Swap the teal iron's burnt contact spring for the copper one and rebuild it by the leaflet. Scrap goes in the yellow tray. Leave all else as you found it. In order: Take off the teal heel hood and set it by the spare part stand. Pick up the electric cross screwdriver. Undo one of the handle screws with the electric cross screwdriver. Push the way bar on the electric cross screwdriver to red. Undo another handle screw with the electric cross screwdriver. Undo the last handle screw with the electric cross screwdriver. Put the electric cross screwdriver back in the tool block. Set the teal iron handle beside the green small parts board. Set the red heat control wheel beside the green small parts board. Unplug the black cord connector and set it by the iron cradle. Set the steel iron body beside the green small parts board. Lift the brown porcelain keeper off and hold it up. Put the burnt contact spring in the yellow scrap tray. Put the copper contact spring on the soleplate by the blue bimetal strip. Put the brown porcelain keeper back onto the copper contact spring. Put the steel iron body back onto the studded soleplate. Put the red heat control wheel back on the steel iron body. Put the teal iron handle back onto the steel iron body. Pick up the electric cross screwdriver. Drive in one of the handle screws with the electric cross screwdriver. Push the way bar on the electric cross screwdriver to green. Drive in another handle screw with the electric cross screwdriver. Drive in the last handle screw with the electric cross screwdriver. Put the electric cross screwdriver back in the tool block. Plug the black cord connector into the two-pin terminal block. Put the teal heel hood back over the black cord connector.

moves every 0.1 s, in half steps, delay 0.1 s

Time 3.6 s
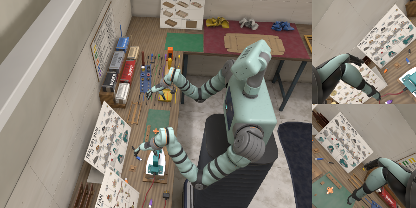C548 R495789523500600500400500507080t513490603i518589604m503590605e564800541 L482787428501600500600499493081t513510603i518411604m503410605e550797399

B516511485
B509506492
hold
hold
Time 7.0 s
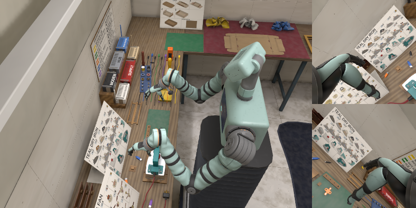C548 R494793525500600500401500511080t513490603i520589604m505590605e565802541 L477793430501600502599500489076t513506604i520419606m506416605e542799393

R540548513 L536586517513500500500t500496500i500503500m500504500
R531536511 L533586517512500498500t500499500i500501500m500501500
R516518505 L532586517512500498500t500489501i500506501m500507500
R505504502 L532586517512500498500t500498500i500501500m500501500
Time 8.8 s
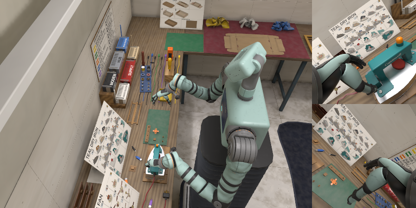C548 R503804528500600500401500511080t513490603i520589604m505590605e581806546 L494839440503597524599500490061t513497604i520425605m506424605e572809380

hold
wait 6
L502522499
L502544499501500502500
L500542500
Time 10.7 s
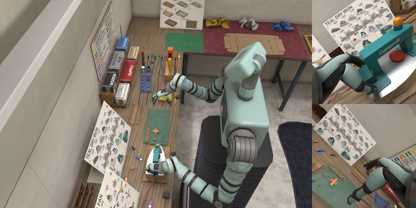C548 R504804528500600500401500511080t513490603i520589604m505590605e581806546 L494850441502597524599500490059t513497604i520425605m506425605e574809380

Lt500494500i500505500m500505500
Lt500495500i500505500m500505500
Lt500495500i500505500m500505500
Lt500496500i500505500m500505500
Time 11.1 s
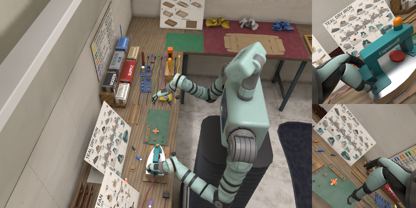C548 R504804528500600500401500511080t513490603i520589604m505590605e581806546 L494850441502597524599500490044t513488604i520432605m505432605e574809380

Lt500496500i500499500m500500499
Lt500501500i500501500m500501500
Lt500494499i500504499m500504499
Lt501486498i499509499m500508499
Lt501481497i499510499m500510498
Lt501483497
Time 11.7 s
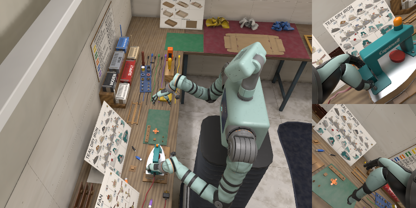C548 R504804528500600500401500511080t513490603i520589604m505590605e581806546 L494850441502597524599500490039t513485604i520434605m506434605e574809380

L502494499t501482496i499511498m499511497
L502490499
L502484499
L502478499t501481496
L502474499
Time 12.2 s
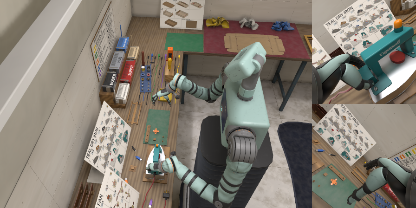C548 R504804528500600500401500511080t513490603i520589604m505590605e581806546 L494848441502597524599500490038t513485604i520435605m505435605e574809380

L502470499
L502468495
L497468490
L469476487
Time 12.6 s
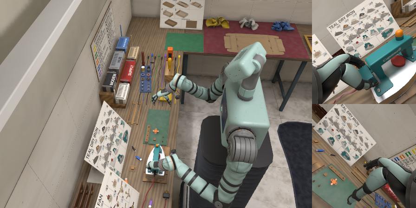C548 R504804528500600500401500511080t513490603i520589604m505590605e581806546 L494842440502597524599500490038t513485604i520435605m505435605e573809379

L438486489
L419496497
L407502503
L407512508e422476518
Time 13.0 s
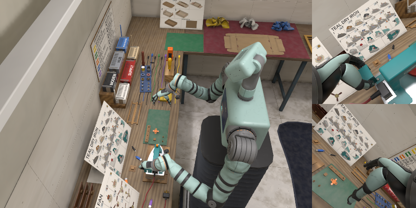C548 R504804528500600500401500511080t513490603i520589604m505590605e581806546 L479840438502597524599500490038t513485604i520435605m505435605e558805382

L418528507
L450556503
L480578501
L496578500
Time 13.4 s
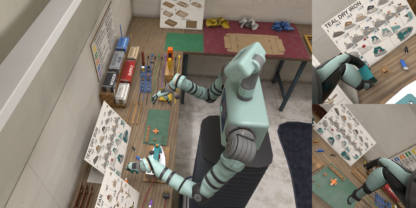C548 R503804528500600500401500511080t513490603i520589604m505590605e581806546 L464850440503597524599500490038t513485604i520435605m505435605e548802387

L502568499
L504548498
L503526501
L503516501
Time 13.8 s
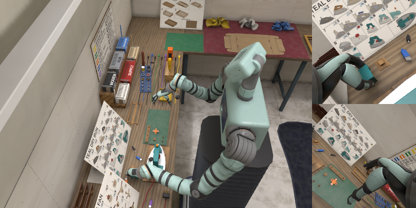C548 R504804528500600500401500511080t513490603i520589604m505590605e581806546 L464864440502597524599500490038t513485604i520435605m505435605e547802390

L502512499
hold
hold
hold
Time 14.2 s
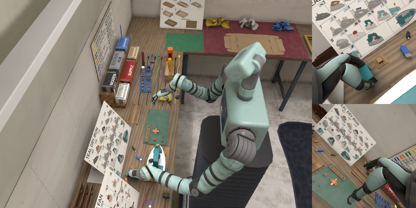C548 R504804528500600500401500511080t513490603i520589604m505590605e581806546 L464866440502597524599500490038t513485604i520435605m505435605e547802391

Lt501485497i500507499m500507499
Lt500495500i500502500m500502500
Lt500501500i500499500m500499500
Lt500501500i500499500
Lt500501500i500498500m500498500
Lt500502500i500498500m500498500
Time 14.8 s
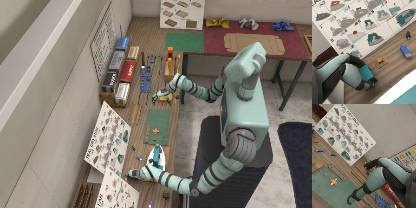C548 R504804528500600500401500511080t513490603i520589604m505590605e581806546 L464866440502597524599500490042t513487605i520433605m505433605e547802391

Lt500507500i500495500m500494500
Lt500511500i500490500m500490500
Lt500511500i500491500m500491500
Lt500507500i500494500
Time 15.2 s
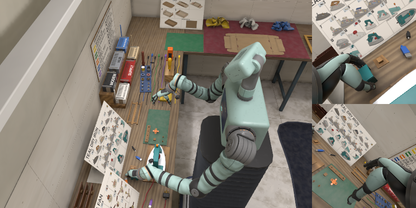C548 R504804528500600500401500511080t513490603i520589604m505590605e581806546 L464866440502597524599500490054t512493605i520428605m505427605e547802391

hold
Lm500499500
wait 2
L502496499
hold
L502494499
L502486499
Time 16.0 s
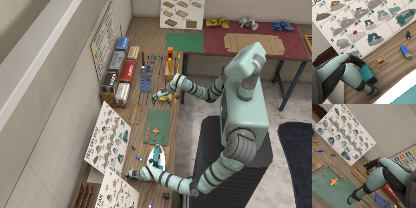C548 R504804528500600500401500511080t513490603i520589604m505590605e581806546 L464866440502597524599500490066t512500605i520422605m505422605e547802391

L502474499
L503454501
L503436501
L502418499
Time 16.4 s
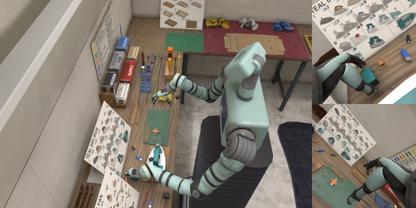C548 R504804528500600500401500511080t513490603i520589604m505590605e581806546 L464860440502597524599501490066t512500605i520422605m505422605e548802389

L502406499
L503402501e491490482
L503400501
L503400501500500500500
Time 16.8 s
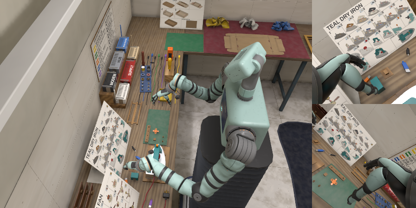C548 R504804528500600500401500511080t513490603i520589604m505590605e581806546 L464838440502597524599501490066t512500605i520422605m505422605e547801384

L507402505497498499500
L524410517493490499500
L542424528487480497500
L551444537483474498500e498508557
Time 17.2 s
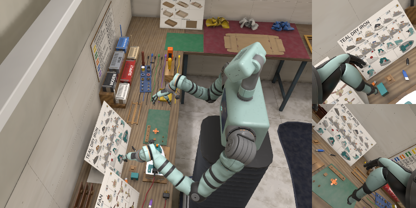C548 R503804528500600500401500511080t513490603i520589604m505590605e581806546 L466820441501598522600501493066t512500605i520422605m505422605e545800386

L556460543483472498500e495504556
L559468544480472497500e494500557
L557470540480472497500e496500565
L547474534485476497500e503502566
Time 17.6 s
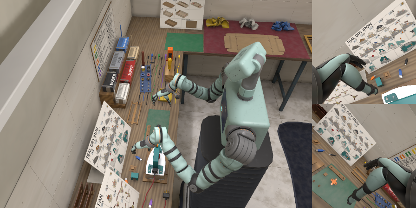C548 R504804528500600500401500511080t513490603i520589604m505590605e581806546 L480810450499600508599500517066t512500605i520422605m505422605e545802401

L536480526488482499500e512504562
L522488516493490499500e510502542
hold
hold
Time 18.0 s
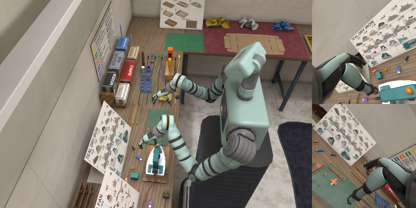C548 R504804529500600500401500511080t513490603i520589604m505590605e581806546 L486807455499600501596500528066t512500605i520422605m505422605e547802410

hold
hold
hold
hold
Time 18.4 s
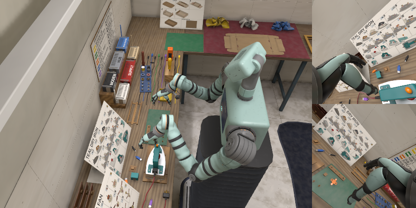C548 R504804528500600500401500511080t513490603i520589604m505590605e581806546 L486807455500600500596500528066t512500605i520422605m505422605e547802410

L504498498
hold
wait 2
B500499500
B501495499
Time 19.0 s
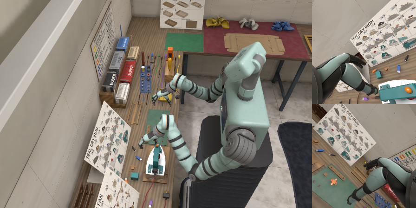C548 R504804528500600500401500511080t513490603i520589604m505590605e581806546 L486807455500600500596500528066t512500605i520422605m505422605e547802410

B502489497
B502483495
L501498506498500501500 B502477494
B503471493
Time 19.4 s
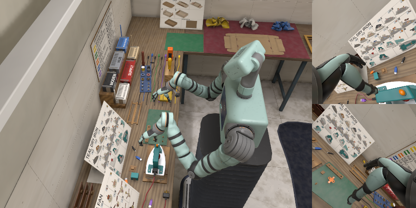C548 R504804534500600500401500512080t513490603i520589604m505590605e581806550 L485807461500600501596500527066t512500605i520422605m505422605e546802415

B504466491
B504461490
B505456489
B506451487
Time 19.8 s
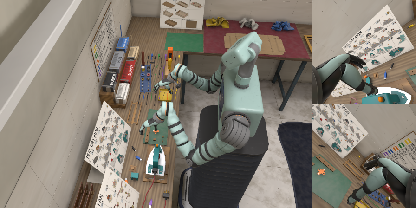C548 R506804553500600500401500514080t513490603i520589604m505590605e584806566 L486807480499600500597501524066t512500605i520422605m505422605e545802431

L502496504 B506447486
B506443485
B506440484
B506437484
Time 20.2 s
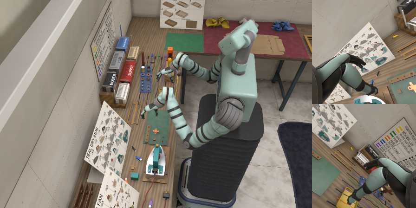C548 R511804586500600500402500520080t513490603i520589604m505590605e590806596 L487807514499600500598500519066t512500605i520422605m505422605e544802464

B507434483
B507432482
B507431482
B507430482
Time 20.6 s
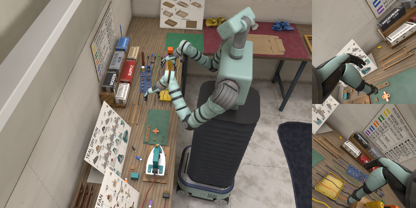C548 R518804616500600500403500524080t513490603i520589604m505590605e596806619 L490807545499600500599501514066t512500605i520422605m505422605e544802489

B507428481
B508428481
B508429482
B507429482
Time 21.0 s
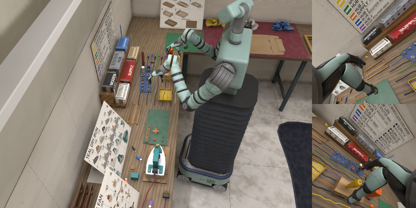C548 R528804653500600500405500530080t513490603i520589604m505590605e605806651 L496807584499600500600501509066t512500605i520422605m505422605e547802523

B507431482
B507433482
B507435483
B507437484
